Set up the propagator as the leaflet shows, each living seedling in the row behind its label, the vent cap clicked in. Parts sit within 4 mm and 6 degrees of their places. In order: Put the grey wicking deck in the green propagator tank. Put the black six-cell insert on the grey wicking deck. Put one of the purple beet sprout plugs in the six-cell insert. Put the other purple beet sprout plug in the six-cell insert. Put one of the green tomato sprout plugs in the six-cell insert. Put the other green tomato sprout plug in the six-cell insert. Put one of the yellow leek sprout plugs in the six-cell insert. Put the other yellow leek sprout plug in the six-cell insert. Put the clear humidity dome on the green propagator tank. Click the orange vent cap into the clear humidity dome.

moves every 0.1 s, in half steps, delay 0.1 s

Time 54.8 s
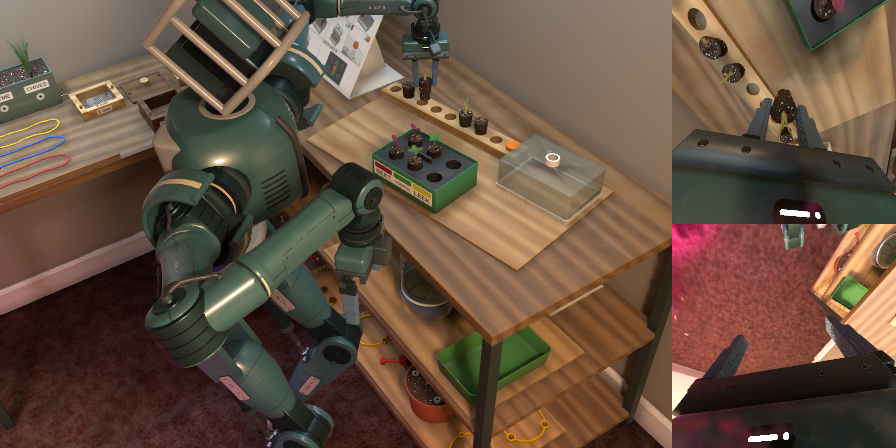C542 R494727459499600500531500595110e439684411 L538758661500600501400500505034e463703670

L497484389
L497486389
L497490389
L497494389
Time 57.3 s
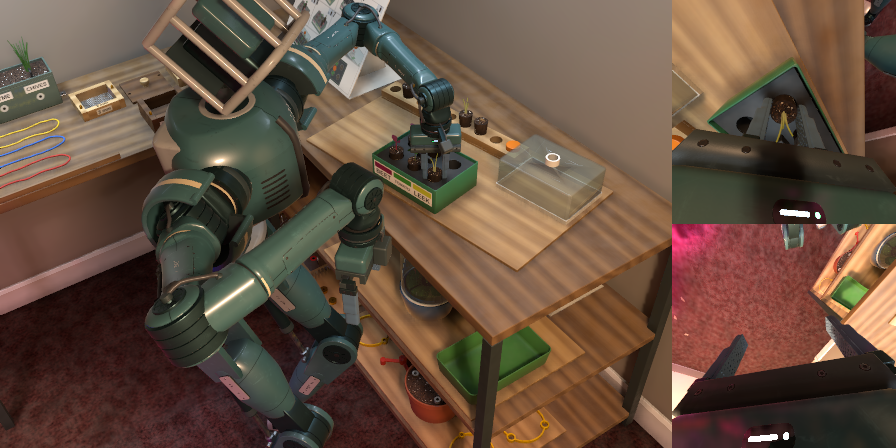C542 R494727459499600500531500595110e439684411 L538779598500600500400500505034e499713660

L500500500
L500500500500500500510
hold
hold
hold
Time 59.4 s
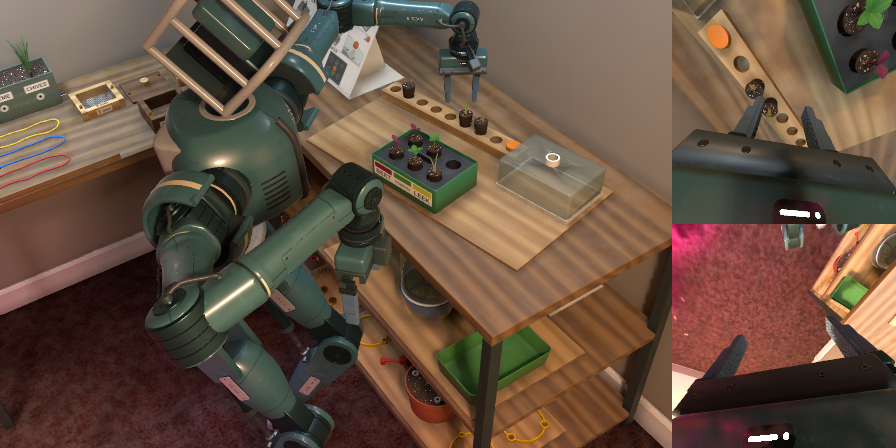C542 R494727459499600500531500595110e439684411 L560764653499600499400499505053e486707666

L524518555
L514510527
hold
hold
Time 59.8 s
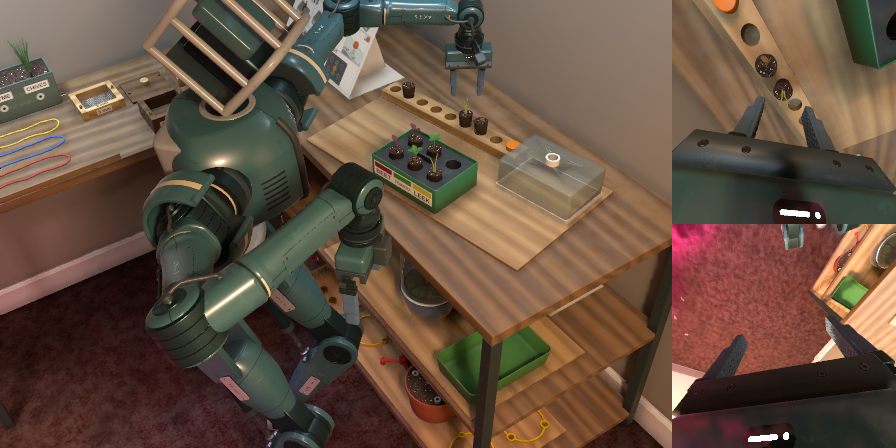C542 R494727459499600500531500595110e439684411 L564767663499600500400499505053e489708665

hold
L501516497
L501536497502498499500
L502554499
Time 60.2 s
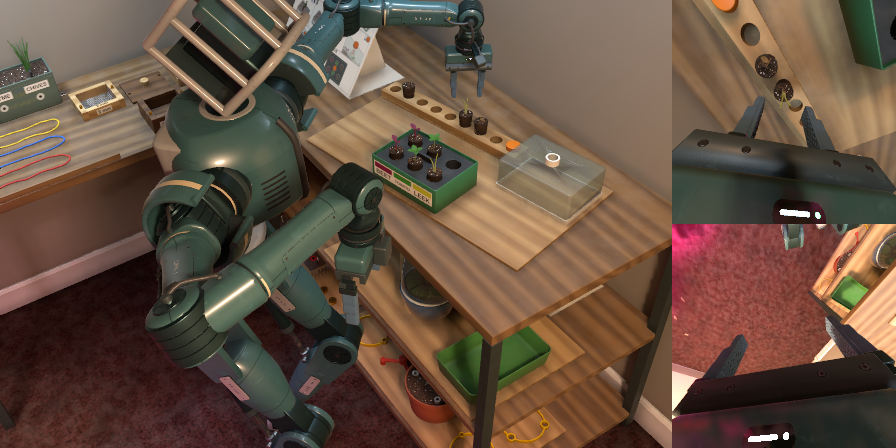C542 R494727459499600500531500595110e439684411 L564769663500600500400500505053e489708665

L502562499500500500497
L502558499499500498496
L500546500
L500530500500500500497
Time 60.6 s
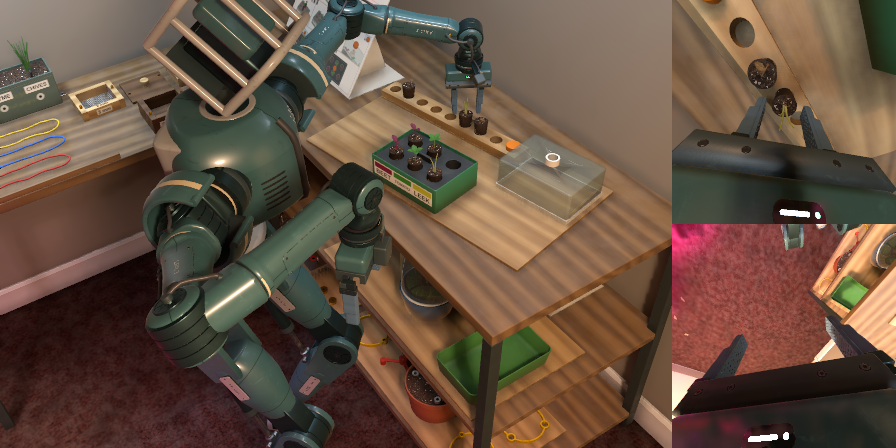C542 R494727459499600500531500595110e439684411 L564781663500600500400500505049e491710664

L500520500
L500512500500500500497
hold
hold
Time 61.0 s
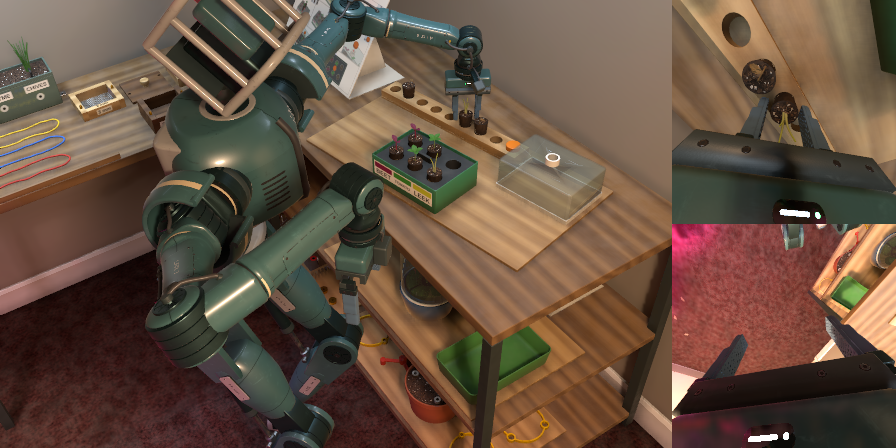C542 R494727459499600500531500595110e439684411 L564785663500600500400500505043e492711664

L500498500500500500497
hold
L500500500500500500497
L500500500
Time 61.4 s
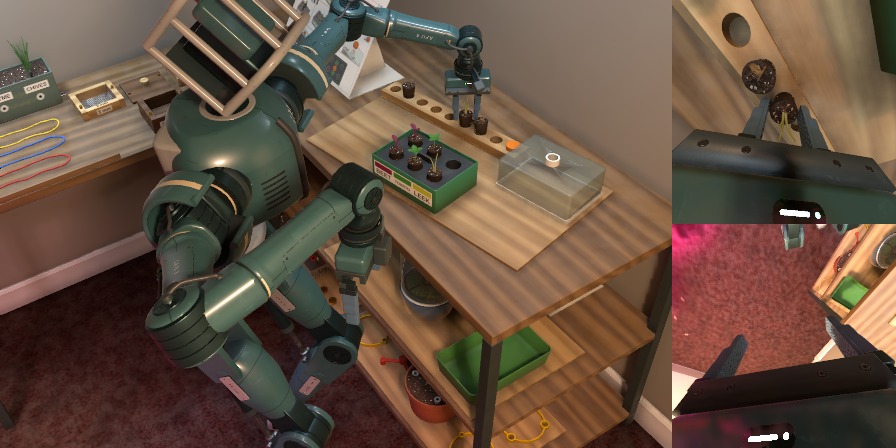C542 R494727459499600500531500595110e439684411 L564785663500600500400500505037e492711664

L500500500500500500497
hold
hold
L500500500500500500497
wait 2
L500482500
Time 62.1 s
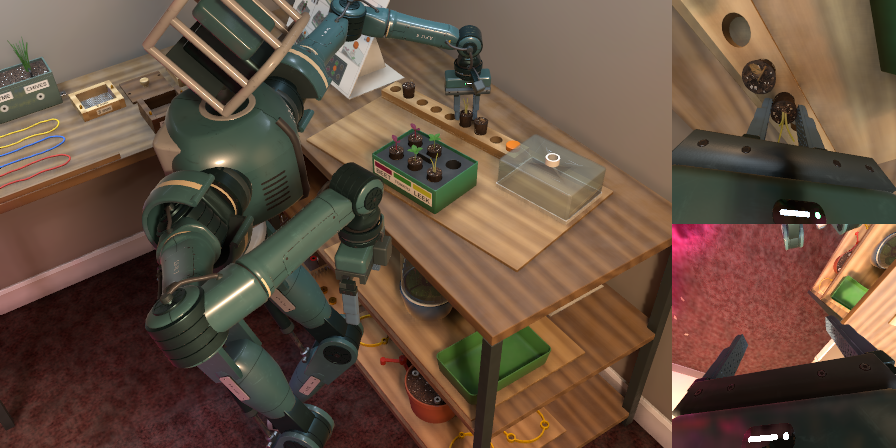C542 R494727459499600500531500595110e439684411 L564785663500600500400500504033e492711664

L499460498
L495434485
L490422467
L483428439
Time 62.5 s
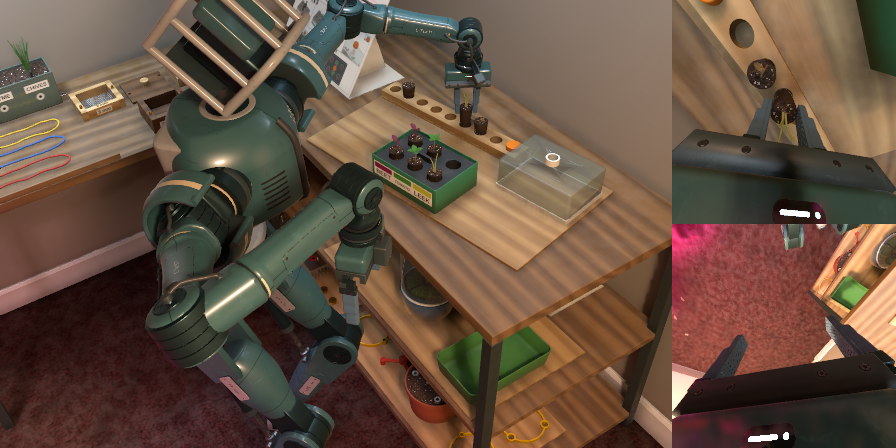C542 R494727459499600500531500595110e439684411 L564777661500600500400500505033e490709664

L477446415
L473466399
L470480392
L469492390501502502500
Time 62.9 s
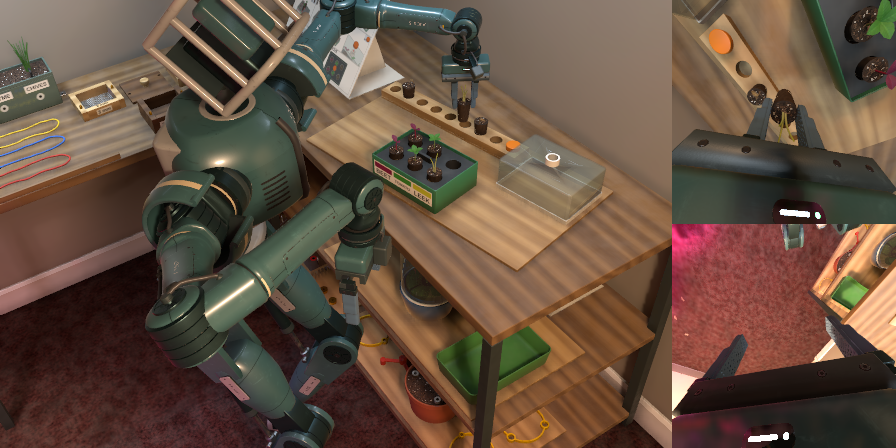C542 R494727459499600500531500595110e439684411 L560765645501600501400501504033e487707665

L469498390
L471502391
L472506397
L478506417
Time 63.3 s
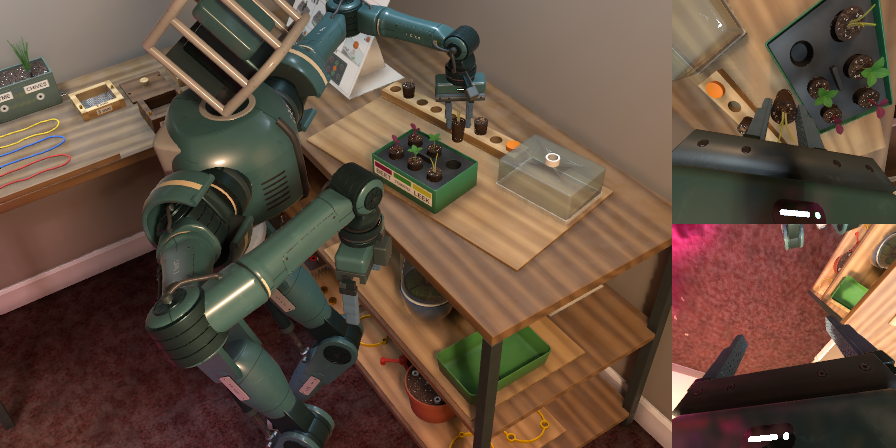C542 R494727459499600500531500595110e439684411 L554764622500600501400500505033e492709664

L483506441
L491504469
hold
hold
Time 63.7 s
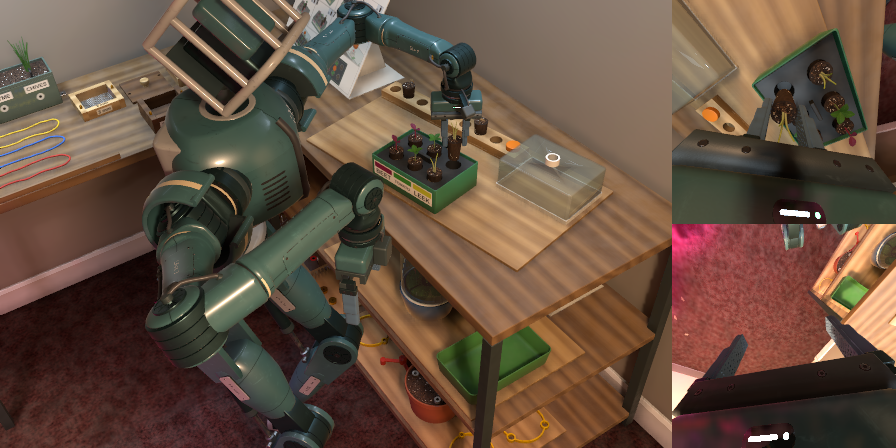C542 R494727459499600500531500595110e439684411 L550765608500600501400500505033e497712661

hold
hold
L501520502
L501542502
L500554500
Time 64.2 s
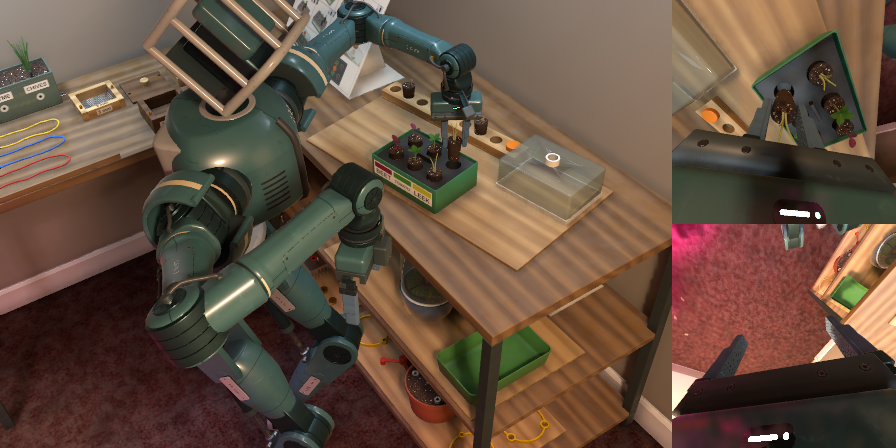C542 R494727459499600500531500595110e439684411 L550767608500600501400500505033e497712661

L500554500
L500544500
L500530500
hold
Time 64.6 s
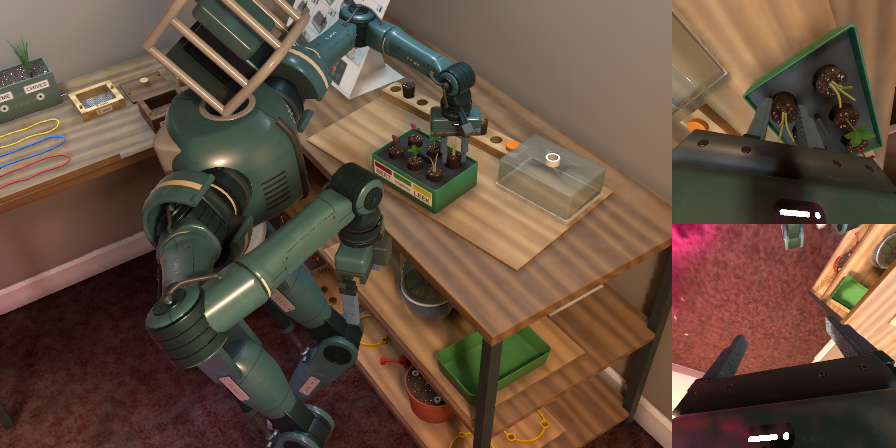C542 R494727459499600500531500595110e439684411 L550778609500600501400500505033e498714661

L500504500
hold
hold
L500500500500498500511
hold
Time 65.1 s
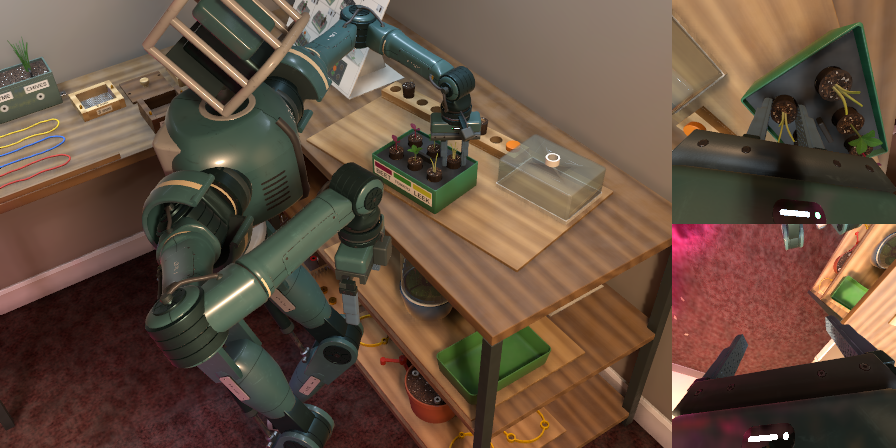C542 R494727459499600500531500595110e439684411 L550779609500600501400500505033e498714660

L500500500500500500500
hold
L500490500
L500472500
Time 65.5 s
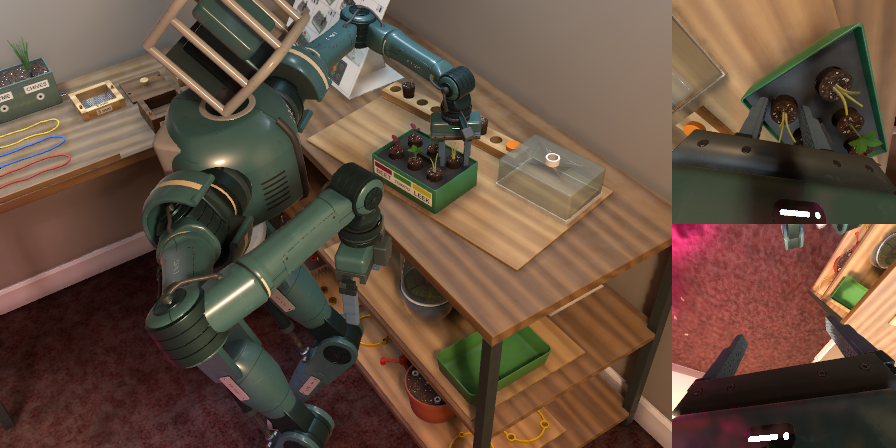C542 R494727459499600500531500595110e439684411 L550779609500600501400500505044e498714660

L502442499
L504414498
L527404495500500500504e521488489
L563414488e553498468
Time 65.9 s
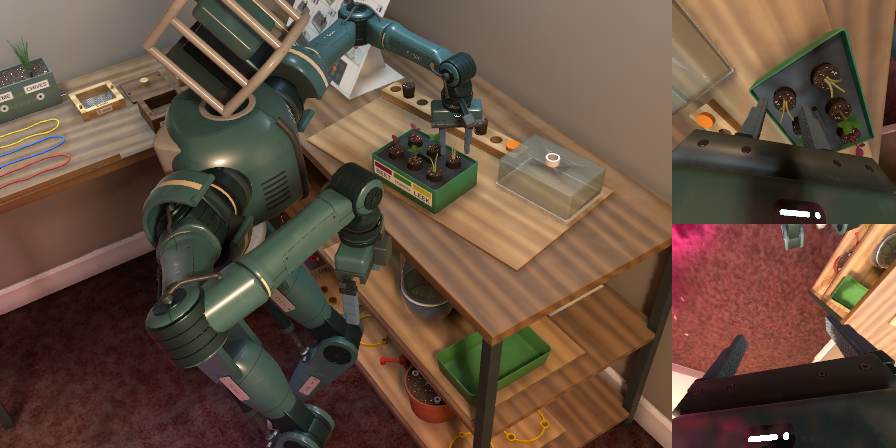C542 R494727459499600500531500595110e439684411 L551768608500600501400500505044e498713661

L597438480e578508447
L616466477e584512435
L622486476
L624500475499500498500
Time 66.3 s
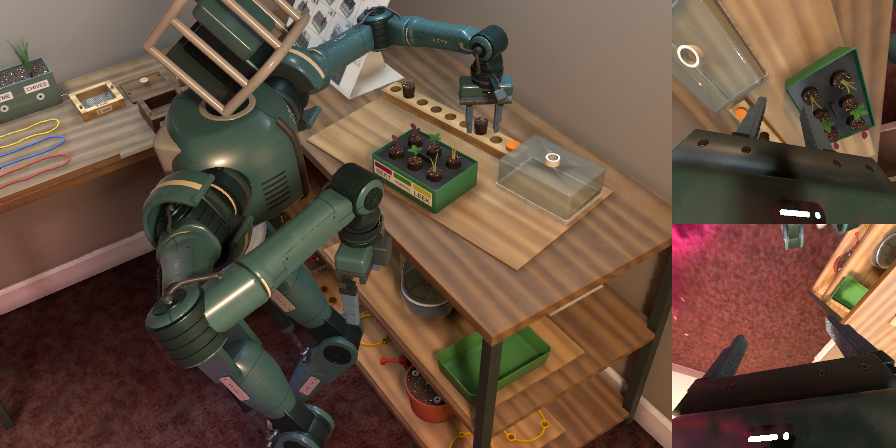C542 R494727459499600500531500595110e439684411 L569754605500600500400500505048e512713651

L624510475
L619514478
L603516481
L578514485
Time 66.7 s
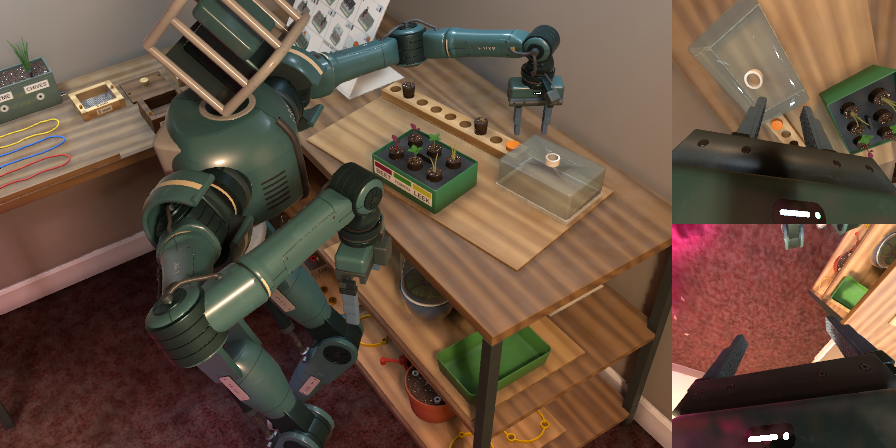C542 R494727459499600500531500595110e439684411 L594755600499600500400499505048e528714632

L549510491
L523506497
hold
hold
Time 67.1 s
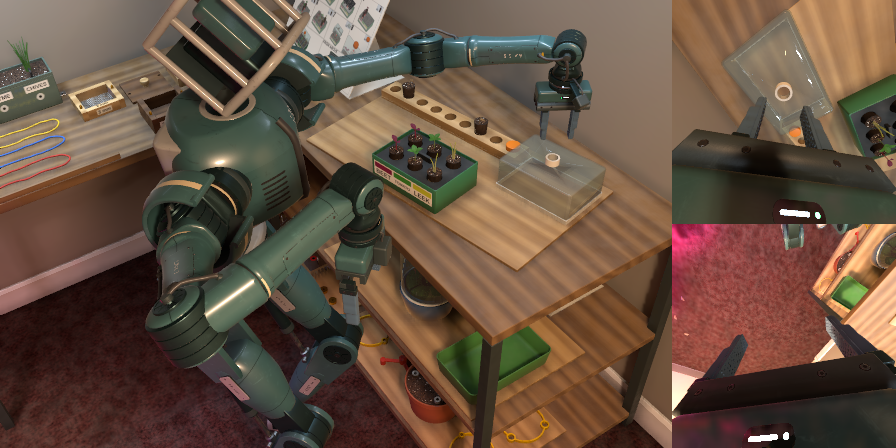C542 R494727459499600500531500595110e439684411 L605757598500600500400500505048e534712619

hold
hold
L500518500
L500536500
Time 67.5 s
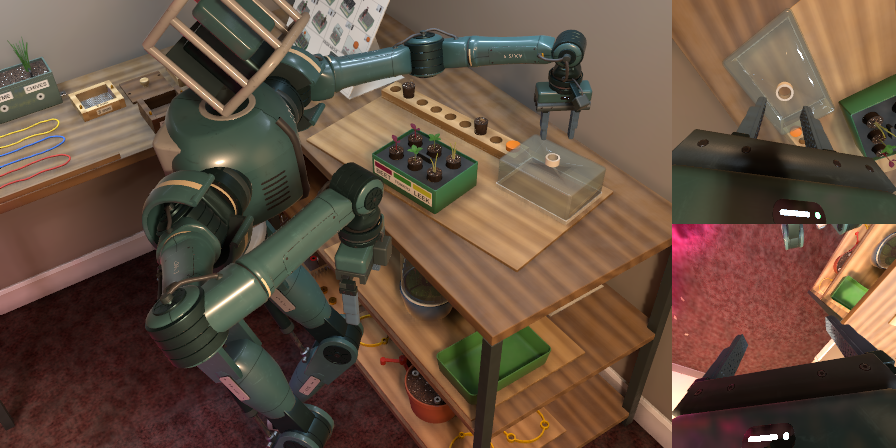C542 R494727459499600500531500595110e439684411 L605757598500600500400500505048e534712619

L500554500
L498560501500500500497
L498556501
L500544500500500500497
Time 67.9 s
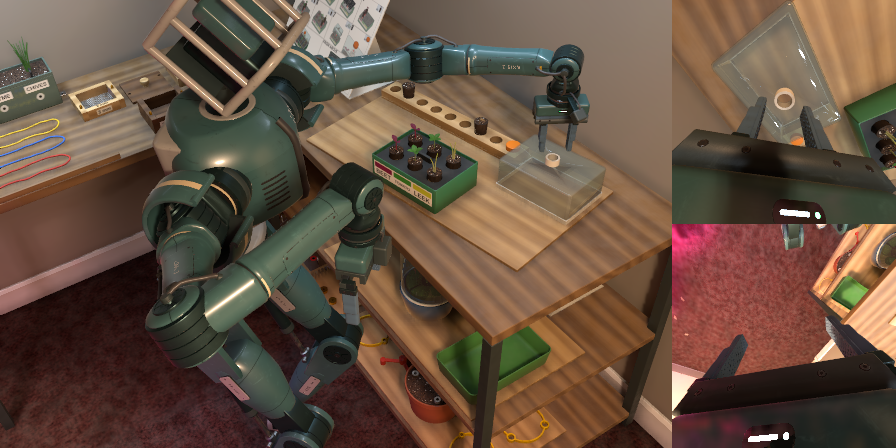C542 R494727459499600500531500595110e439684411 L605767598500600500400500505048e533717620

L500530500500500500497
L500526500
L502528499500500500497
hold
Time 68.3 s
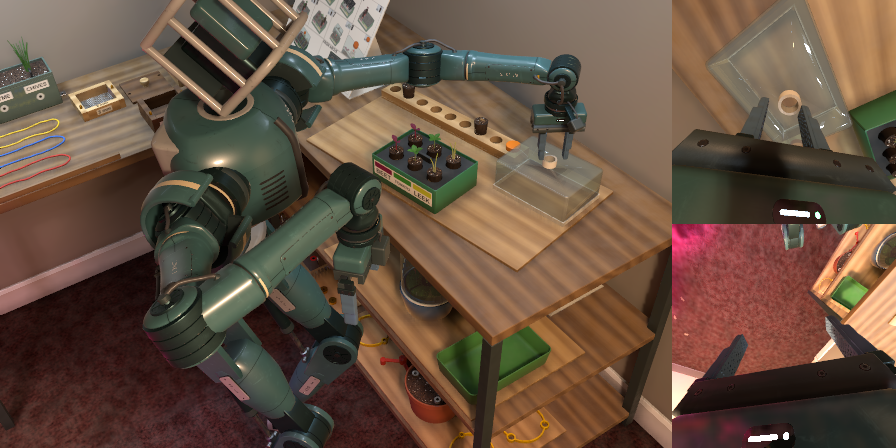C542 R494727459499600500531500595110e439684411 L605771599500600500400500505042e533718619

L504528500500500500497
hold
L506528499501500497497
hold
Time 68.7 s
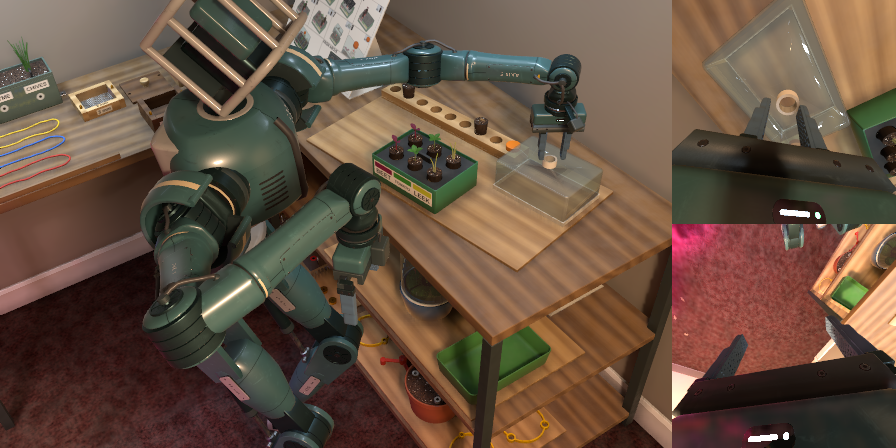C542 R493727459499600500531500595110e439684411 L604771599499600499400499505037e533718619

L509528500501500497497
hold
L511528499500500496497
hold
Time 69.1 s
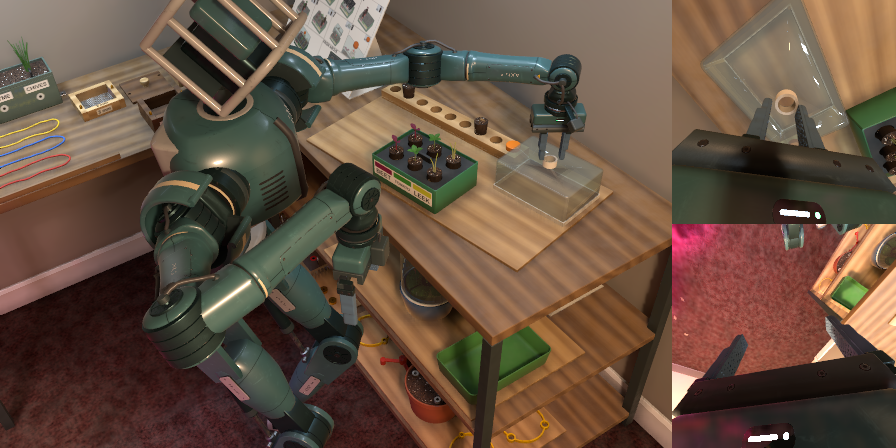C542 R493727459499600500531500595110e439684411 L604771599498600499400498505034e533719619

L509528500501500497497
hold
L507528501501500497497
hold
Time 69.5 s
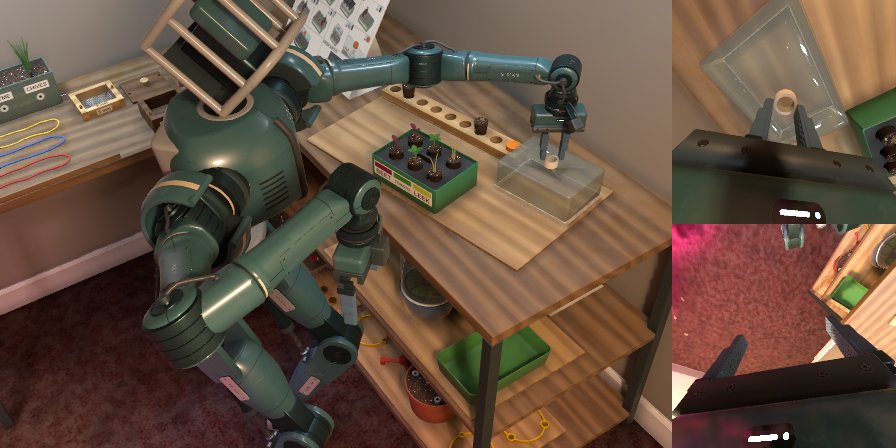C542 R494727459499600500531500595110e439684411 L604771598498600499400498505030e534718618

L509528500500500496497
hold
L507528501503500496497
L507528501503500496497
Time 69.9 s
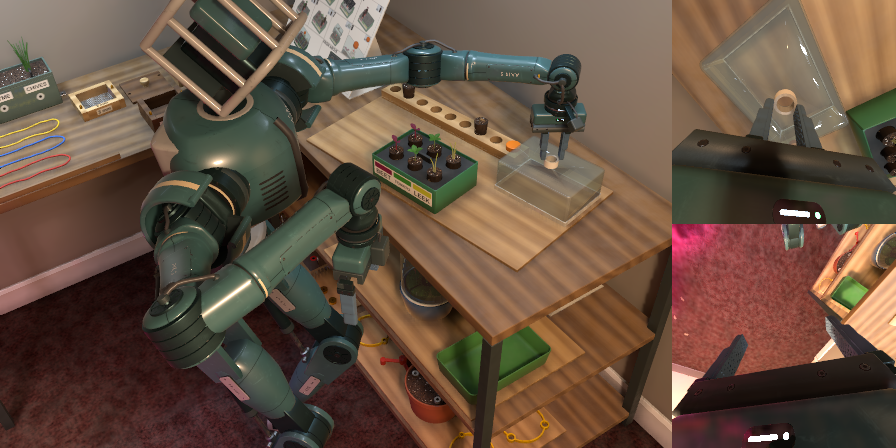C542 R493727459500600500531500595110e439684411 L604771598499600499400499505029e533719619

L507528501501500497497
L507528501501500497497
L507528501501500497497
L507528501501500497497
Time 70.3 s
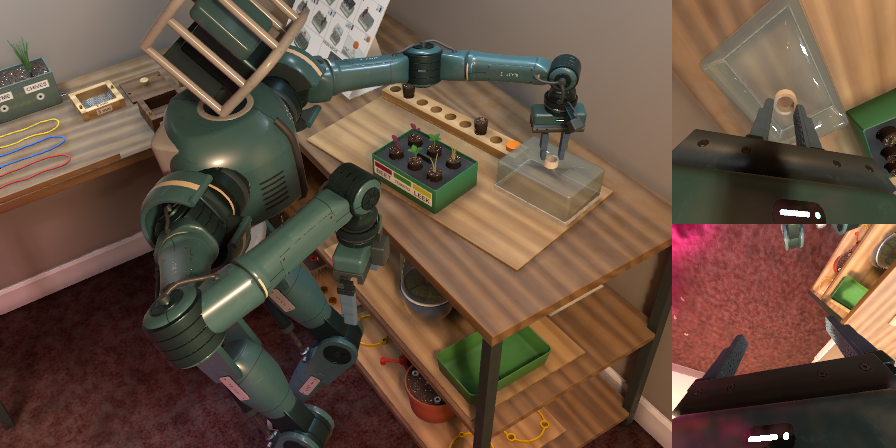C542 R493727459499600500531500595110e439684411 L604771598499600499400499505029e533719619

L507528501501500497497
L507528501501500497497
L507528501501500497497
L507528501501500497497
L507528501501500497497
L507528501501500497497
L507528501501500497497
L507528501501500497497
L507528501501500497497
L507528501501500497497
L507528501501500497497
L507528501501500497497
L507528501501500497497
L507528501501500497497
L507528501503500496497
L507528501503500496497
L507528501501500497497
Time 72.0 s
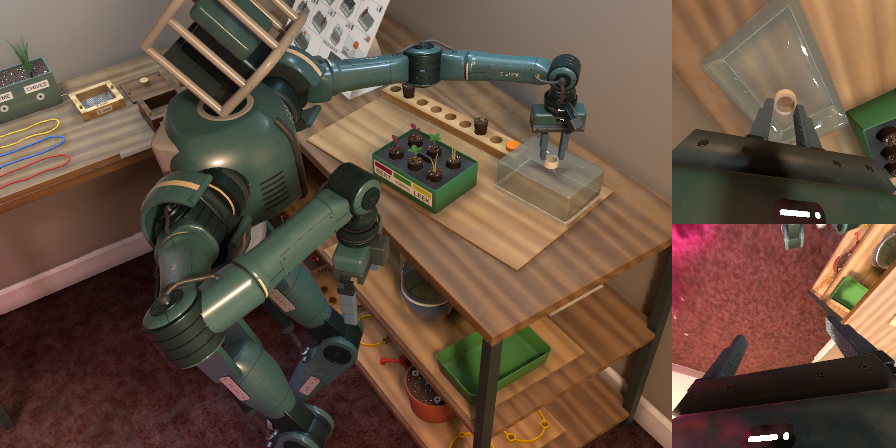C542 R494727459499600500531500595110e439684411 L604771598499600499400499505029e533719619

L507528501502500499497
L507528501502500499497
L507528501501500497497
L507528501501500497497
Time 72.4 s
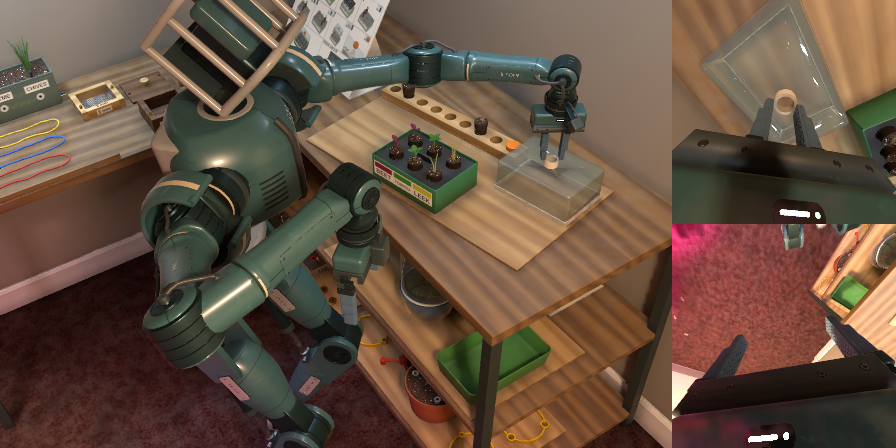C542 R494727459499600500531500595110e439684411 L604771598499600500400499505029e533718619

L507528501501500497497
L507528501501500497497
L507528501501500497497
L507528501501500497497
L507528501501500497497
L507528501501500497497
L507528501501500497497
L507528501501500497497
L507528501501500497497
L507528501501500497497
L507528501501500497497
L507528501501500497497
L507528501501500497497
